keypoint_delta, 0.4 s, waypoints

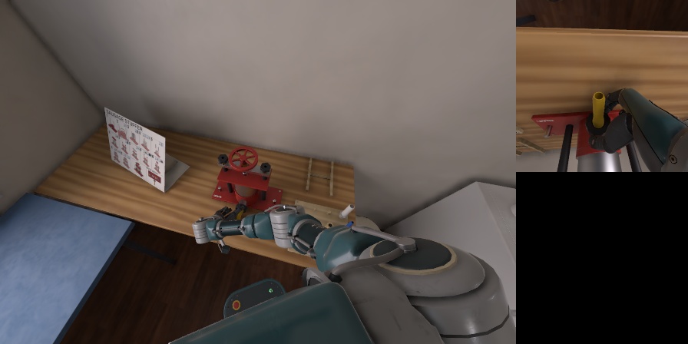R -84 798 329, 70 20 69, -37 92 10, 49, tips 15 12 125, 24 76 125, 7 75 126, -10 40 66, -22 39 59. Base. Camera 838, 0 83 56, 100 0 0

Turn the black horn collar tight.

R512483497486558505475508507t502531494i499486497m499486495r500500497l501500497 B500500500
